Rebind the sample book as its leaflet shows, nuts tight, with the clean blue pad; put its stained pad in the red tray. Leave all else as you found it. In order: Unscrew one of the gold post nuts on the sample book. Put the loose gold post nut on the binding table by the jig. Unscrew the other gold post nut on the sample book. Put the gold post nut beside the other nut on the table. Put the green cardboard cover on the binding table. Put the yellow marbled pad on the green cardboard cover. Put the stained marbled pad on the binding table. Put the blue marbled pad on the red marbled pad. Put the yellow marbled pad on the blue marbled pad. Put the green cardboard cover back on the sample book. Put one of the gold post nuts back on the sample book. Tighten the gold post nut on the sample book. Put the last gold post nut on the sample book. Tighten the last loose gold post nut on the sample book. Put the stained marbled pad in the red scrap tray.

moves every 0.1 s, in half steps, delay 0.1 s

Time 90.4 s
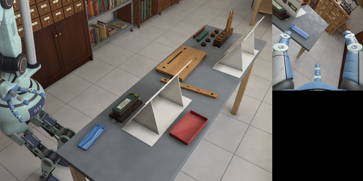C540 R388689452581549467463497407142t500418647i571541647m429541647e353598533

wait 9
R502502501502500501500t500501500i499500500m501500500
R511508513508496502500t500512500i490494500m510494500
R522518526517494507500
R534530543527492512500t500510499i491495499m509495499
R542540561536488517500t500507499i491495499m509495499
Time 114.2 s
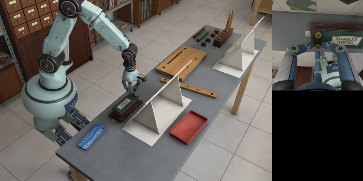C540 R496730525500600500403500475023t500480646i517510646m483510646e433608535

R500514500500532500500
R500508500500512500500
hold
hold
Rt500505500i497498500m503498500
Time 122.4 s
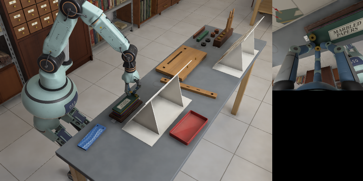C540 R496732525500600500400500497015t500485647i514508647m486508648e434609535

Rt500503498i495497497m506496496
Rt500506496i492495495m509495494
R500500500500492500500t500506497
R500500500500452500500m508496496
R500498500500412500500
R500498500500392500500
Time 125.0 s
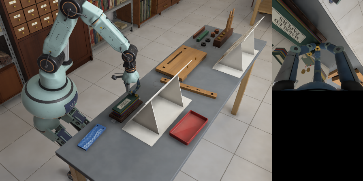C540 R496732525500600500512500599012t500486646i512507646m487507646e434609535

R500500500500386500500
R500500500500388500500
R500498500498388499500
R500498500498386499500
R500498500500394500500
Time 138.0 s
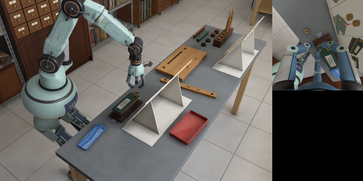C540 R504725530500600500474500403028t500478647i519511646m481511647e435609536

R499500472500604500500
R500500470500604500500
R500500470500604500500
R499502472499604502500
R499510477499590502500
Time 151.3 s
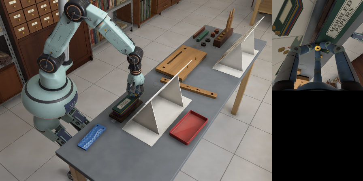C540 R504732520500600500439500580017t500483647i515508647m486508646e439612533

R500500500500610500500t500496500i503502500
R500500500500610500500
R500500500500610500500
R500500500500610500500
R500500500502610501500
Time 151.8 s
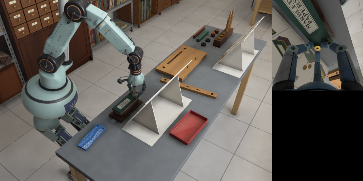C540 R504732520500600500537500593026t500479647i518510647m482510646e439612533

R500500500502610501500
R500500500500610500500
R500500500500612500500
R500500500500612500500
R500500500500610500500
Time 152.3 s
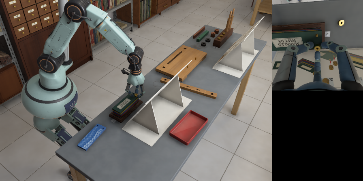C540 R503732520500600500599500515026t500479647i518510647m482510646e439612533

R500500500501610498500
R500500500501612498500
R500500500500612500500
R500500500500610500500
R500500500500610500500
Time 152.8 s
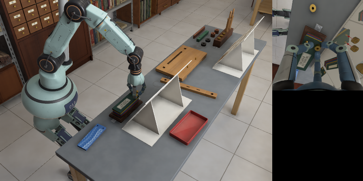C540 R503732520500600500563500422026t500479647i518510647m482510646e439612533

R500498500500610500500
R500500500500610500500
R500500500501610498500
R500500500501610498500
R500500500500612500500
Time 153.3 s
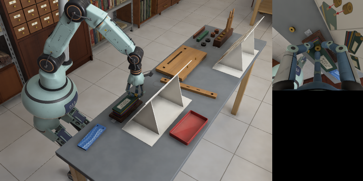C540 R504732520500600500466500406026t500479647i518510647m482510646e438612533

R500500500502612501500
R500500500500612500500
R500500500500612500500
R500500500500602500500
R500500500500564500500
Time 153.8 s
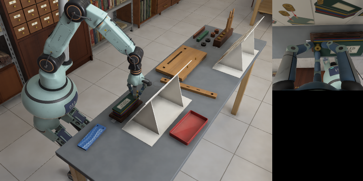C540 R503732520500600500402500482026t500479647i518510647m482510646e439612533

R500500500500524500500
hold
hold
Rt500505500i496498500m504499501
hold
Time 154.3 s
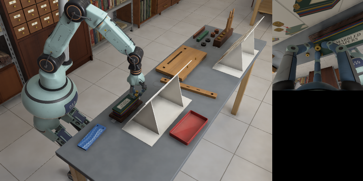C540 R503732520500600500400500501025t500480647i518510647m482510646e439612533

Rt500505500i495498500m504498500
Rt500505500i495498500m505497500
Rt500502499i498499499m503498499
Rt500505498i494497497m506496497
Rt500508496i490494494m510494494
Rt500507497i492495496m508495496
R500498500500492500500t500506497m507496496
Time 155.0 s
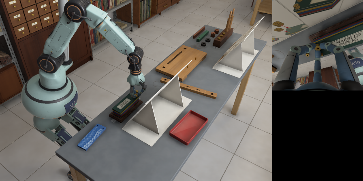C540 R504732520500600500400500501013t500486646i513507646m488507646e439612533

R500498500500452500500
R500500500500412500500
R500500500500392500500i492494496m508497496
R500498500500388500500t500507497i491493495m510497495
R500498500500386500500t500508496i490492494m511496494
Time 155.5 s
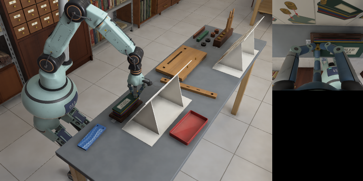C540 R503732520500600500420500440013t500486646i512508646m487506646e439612533

R500498500500386500500m512496494
R500498500500388500500
R500498500500388500500
R500498500500388500500
R500498500500388500500
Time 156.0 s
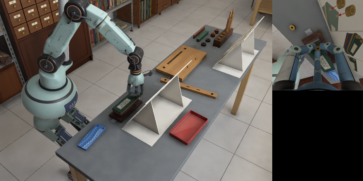C540 R503732520500600500513500401012t500486646i512508646m488507646e439612533

R500500500500388500500
R500500500500388500500
R500498500500388500500
R502498501500386500500
R502498501500386500500i490491493m512497494
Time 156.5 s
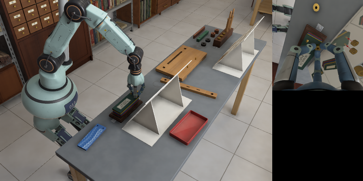C540 R503732519500600500593500462012t500486646i512508646m488507646e439612533

R500498500500386500500
R499498502500388500500
R499498502500388500500
R501500503498388499500
R502500501498388499500
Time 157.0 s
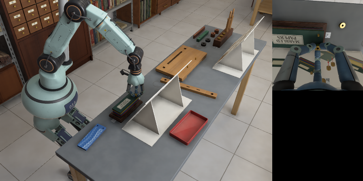C540 R503732519500600500578500563012t500486646i513507646m488507646e438612533

R500498500500388500500
R499498502499386502500
R499500502499388502500
R500500500500388500500
R500498500500388500500
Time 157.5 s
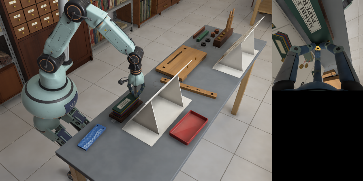C540 R503732520499600500485500599012t500486646i513507646m488507646e439612533

R500498500500386500500
R500498500500388500500
R500498500500394500500
R500498500501432498500
hold
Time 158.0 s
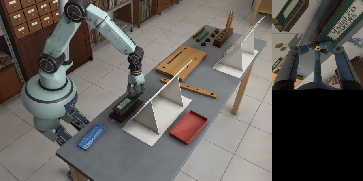C540 R504732520499600500409499541012t500486646i513507646m488507646e439612533

Rt500507497i491493495m509498496
Rt500505498i493494496m507499498
Rt500504498i494496497m505499498
R498500499500510500500t500501499i498498499m502499499
R500500500500528500500t500499500i501500500m499500500
R500500500500562500500t500497500i503501500m498501500
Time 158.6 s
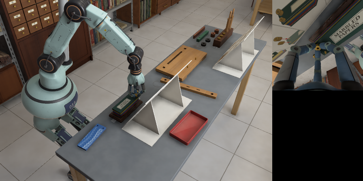C540 R503732520500600500409500542014t500485646i514507646m488508646e438612533

R500500500500592500500t500496500i503502500m497502500
R500500500500608500500
R500500500500610500500m498501500
R500500500502612501500t500499500i501501500m498501500
R500500500502612501500t500499500i501501500m498501500
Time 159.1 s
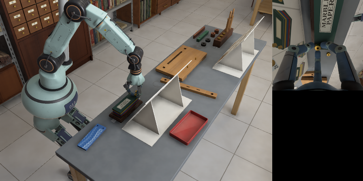C540 R504732520501600500476500597022t500481646i517509646m484509646e438612533

R500500500500612500500t500499500i501501500m498501500
R500500500500610500500
R500500500502610501500
R500500500502610501500
R500500500500610500500i500501500
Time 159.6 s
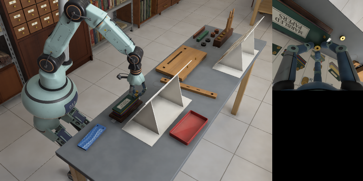C540 R504732520500600500572500569025t500480646i518510646m482510646e439612533

R500500500500610500500t500499500
R500500500500610500500
R500500500500612500500
R500500500500610500500
R500500500500610500500
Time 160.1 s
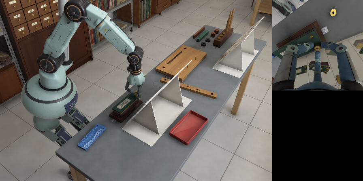C540 R504732520500600500596500473026t500479646i518511646m482511646e439612533

R500500500501610498500
R500500500501610498500
R500500500500612500500
R500500500502612501500
R500500500500612500500
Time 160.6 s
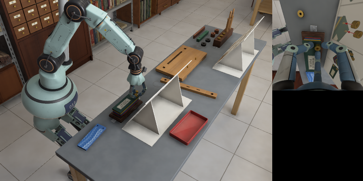C540 R504732520500600500526500404026t500479646i518511646m482511646e439612533

R500500500500612500500
R500500500501612498500
R500500500501612498500
R500500500500610500500
R500500500500610500500
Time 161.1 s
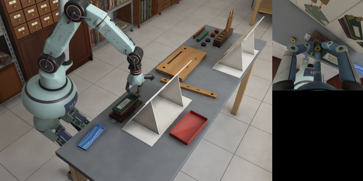C540 R504732520500600500430500429026t500479646i518511646m482511646e438612533

R500500500500610500500
R500500500500604500500
R500500500500564500500
hold
R500500500500504500500
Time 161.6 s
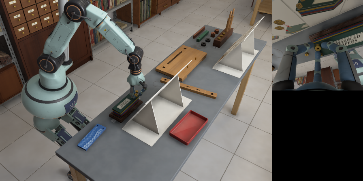C540 R504732519500600500400500501026t500479646i518511646m482511646e438612533

hold
hold
Rt500504500i496497500m504498500
hold
Rt500504500m504497500
Rt500504500i496498500m504497500
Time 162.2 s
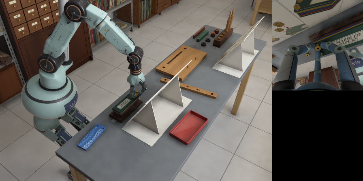C540 R504732519500600500400500501018t500483646i515508646m486509646e438612533

Rt500504500i496498500
Rt500500501i499500499m501499499
R500500500t500502499i495497497m505497497
Rt500506496i491495494m510494494
R500500500500492500500t500508495i488493493m512493493
R500500500500454500500
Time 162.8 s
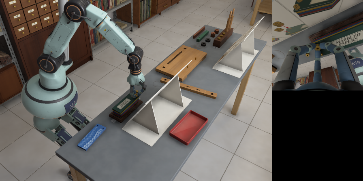C540 R503732519500600500400500499013t500486645i513507646m488507646e438612533

R500498500500412500500t500507497
R500498500500390500500
R500498500500386500500
R500498500500386500500
R500498500500388500500
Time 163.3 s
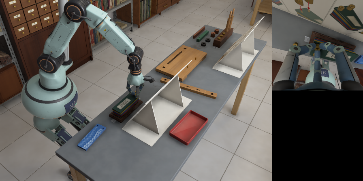C540 R503732519500600500435500424012t500486646i512507646m488506646e439612533

R500498500500388500500
R500498500500386500500
R500500500500388500500
R500500500498388499500
R500498500498388499500
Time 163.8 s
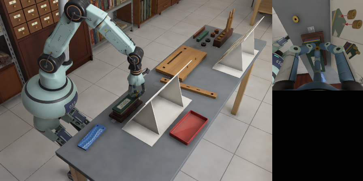C540 R504732519500600500543500410012t500485646i512507645m487506646e439612533

R500498500500386500500
R500498500500388500500
R500500500500388500500
R500498500499388502500i490493495m512496494
R500498500499388502500
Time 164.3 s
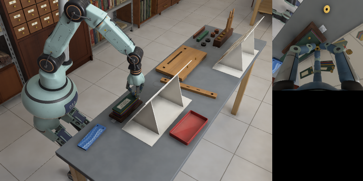C540 R504732519500600500600500493012t500485646i512507646m488506646e439612533

R500500500500388500500
R500500500500388500500
R500498500500388500500
R500498500500388500500
R500498500498388499500
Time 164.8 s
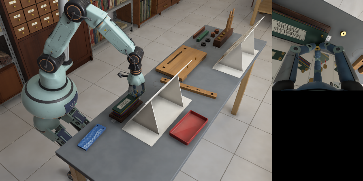C540 R503732519500600500555500583012t500485646i513507646m488507646e439612533

R500500500498388499500
R500500500500386500500
R500498500500386500500
R500498500500388500500
R500500500500388500500i489494494m511494495
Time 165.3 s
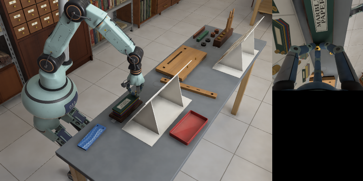C540 R503732519500600500454500589012t500485646i513507646m488507646e438612533

R500500500500388500500
R500498500498396499500
R500500500498436499500
R502500501500476500500
R500500500500496500500
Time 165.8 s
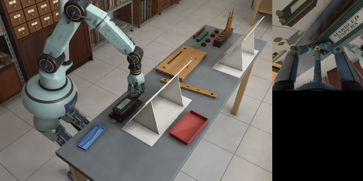C540 R503732519500600500407500537012t500485646i512507646m488507646e439612533

R500500500
R500500500500502500500t500505497i492495495m508495495
R500500500500512500500t500502499i497498498m503498498
R500500500500528500500t500499500i501501500m499501500
R500500500500560500500t500497500i503502500m497502500
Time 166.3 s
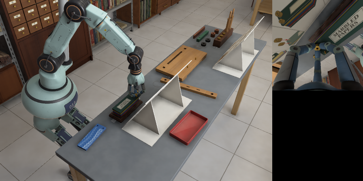C540 R503732519500600500411500546014t500484646i514507646m488508646e438612533

R500500500500592500500t500496500i503503500m496502500
R500500500500606500500i503502500
R500500500500608500500m497501500
R500500500502608501500i502501500m498501500
R500500500502610501500t500499500
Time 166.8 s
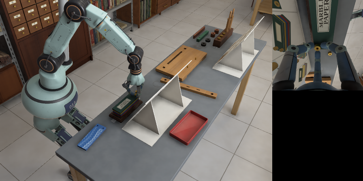C540 R503732519500600500484500599023t500480646i517510646m483510646e438612533

R500500500500612500500t500499501
R500500500500610500500
R500500500500608500500m499500500
R500500500500608500500i500500501
R500500500500608500500
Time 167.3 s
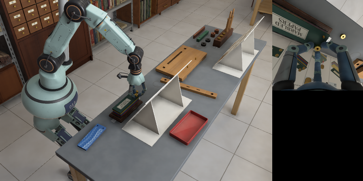C540 R503732519500600500577500564025t500479647i518510646m482510646e438612533

R500500500500608500500
R500500500500610500500
R500500500500602500500
R500500500500564500500
R500500500501524498500
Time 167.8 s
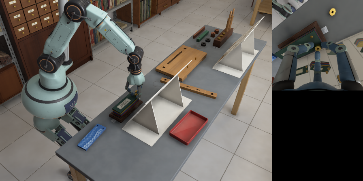C540 R503732519500600500598500482025t500479647i518510647m482510646e439612533

hold
R500500500
Rt500506500i495497500m504498501
hold
Rt500506500i495497500m504498500
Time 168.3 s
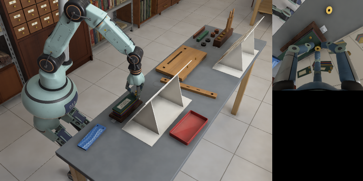C540 R503732519500600500598500480018t500484647i515508647m484509647e438612533

Rt500502499i498499499m503498499
Rt500504498i495497497m505497497
Rt500506497i492496496m507496496
R500500500500492500500i492495496m508496496
R500500500500452500500t500506497i492495496
R500498500499410502500t500506497m508496496
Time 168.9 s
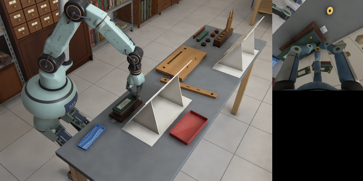C540 R503732520500600500600500495013t500486646i512507646m486507646e438612533

R500498500499392502500t500507497i492495496m509496496
R500498500500390500500i491494495m510495495
R500498500500386500500t500509496i490494494m511494494
R500498500500386500500i489493494m512494494
R502498501500388500500
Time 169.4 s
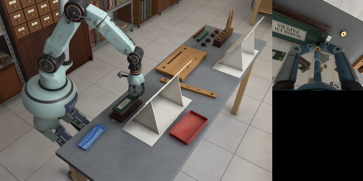C540 R503732519500600500555500583012t500486646i512507646m486507646e439612533

R502498501500388500500i490494494
R502498501500388500500
R500498500500388500500
R499498502501386498500
R499500502501386498500
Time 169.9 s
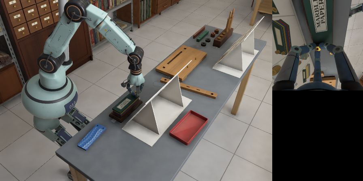C540 R503731519500600500455500589012t500486646i512506646m487507646e438612533

R500500500498388499500
R499500502498394499500
R499500502500434500500
R499500502500476500500
hold
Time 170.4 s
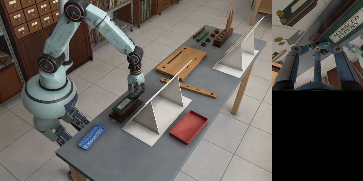C540 R504731519500600500407500537012t500486646i513506646m488507646e438612533

hold
Ri488496494m509494495
hold
R499498502
R499496502
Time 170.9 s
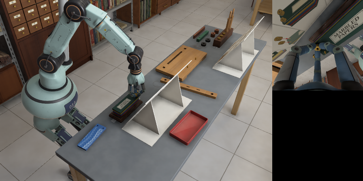C540 R504731519500600500407500537012t500486646i512506646m487507646e438612533

R499494502
R500492500
R500492500
R500492500t500509495m511493494
R500490500t500506497i493497497m507495496
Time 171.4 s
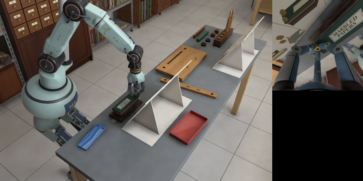C540 R503729520500600500407500537012t500487646i512507646m487507646e437611533

hold
hold
hold
R503494504500518500500
R506488510500538500500
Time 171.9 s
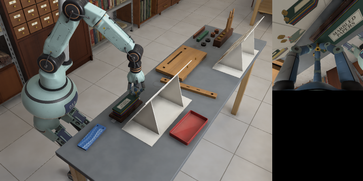C540 R504728520500600500409500542012t500487646i512507646m486507646e437611533

R511490517502564501500
R514496521502584501500t500507497i491495496m509494495
R514500524500594500500t500508496i490495495m511493494
R515500526500598500500t500509496i489494494m512493494
R515500526500602500500
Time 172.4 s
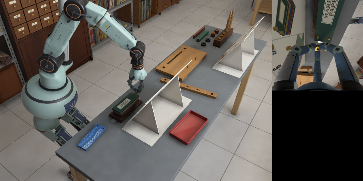C540 R507727526500600500463500593012t500487646i512507646m486507646e438612535

R515500526502602501500
R515500526502600501500
R515500526500600500500
R515500526500600500500
R515506526502600501500
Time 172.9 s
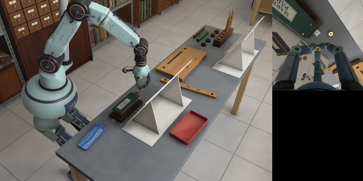C540 R511727533500600500554500584012t500487646i512507646m486507646e441613537

R514530524502592501500
R513554518500580500500
R507566513500552500500
R503566506501524498500
R502552501
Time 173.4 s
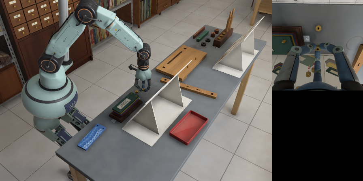C540 R514740537499600500592500539012t500487646i512507646m486507646e449620538

R500536500
R500520500500500500500t500507496i491496495m510494494
R500506500t500505497i493497496m508495495
hold
Rm508495496
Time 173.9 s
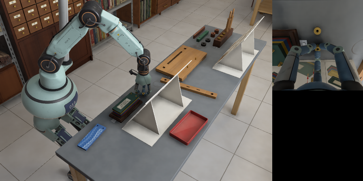C540 R514745537500600500592500539012t500487646i512507646m486507646e452622538

Ri493497497
R500504500
R500508500
R500510500
R500510500
